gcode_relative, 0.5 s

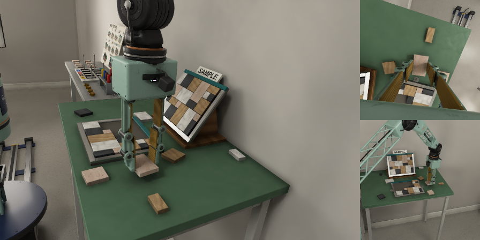R 501 -784 58, 0 -1 -100, -99 -14 0, 50. Base. Camera 309 -1283 384, 46 80 -38, 88 -47 8

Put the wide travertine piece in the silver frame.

G91 G1 X12.3 Y44.1 Z7.1 A0.1 B-0.1 C19.7 S46.3
